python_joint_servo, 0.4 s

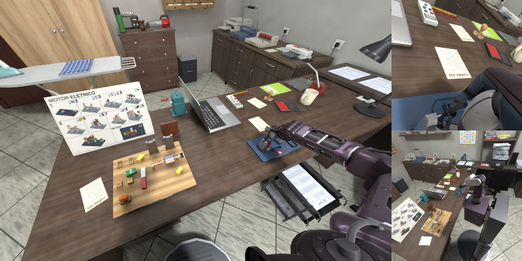R joints 46 75 -66 83 51 -39 65, 506 -481 72, 12 13 -98, 80 -60 2, 3, tips 13 28 104, 13 49 106, 6 37 53, -9 35 47, -18 35 43. Torso joints 661. Base. Head -13 46. Camera 129 -21 613, 68 -15 -72, -22 -98 0
arm.servo_j([0.806, 1.310, -1.154, 1.442, 0.883, -0.683, 1.143])
arm.gripper.move(0.003)
arm.move_thumb(0.013, 0.028, 0.104)
arm.move_index(0.013, 0.049, 0.106)
arm.move_middle(0.006, 0.037, 0.053)
arm.move_ring(-0.009, 0.035, 0.047)
arm.move_little(-0.018, 0.035, 0.043)
torso.move(0.661)
base.move(0.000, 0.000, 0.000)
head.move(-0.219, 0.799)

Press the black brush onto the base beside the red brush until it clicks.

arm.servo_j([0.791, 1.294, -1.158, 1.421, 0.866, -0.663, 1.154])
arm.gripper.move(0.000)
arm.move_thumb(0.013, 0.039, 0.101)
arm.move_index(0.015, 0.037, 0.101)
arm.move_middle(0.006, 0.037, 0.052)
